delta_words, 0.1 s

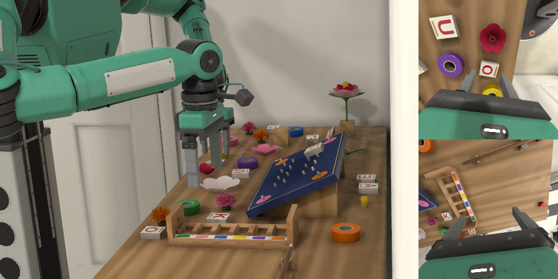R -36 381 1242, -1 100 -1, -34 -1 -94, 110. L -22 529 1928, 0 100 0, -91 0 40, 57. Base. Camera 578, -2 25 97, 100 8 0

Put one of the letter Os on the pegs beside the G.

R right 0 L left 1 down 7 near 1 cw 1 B500500500
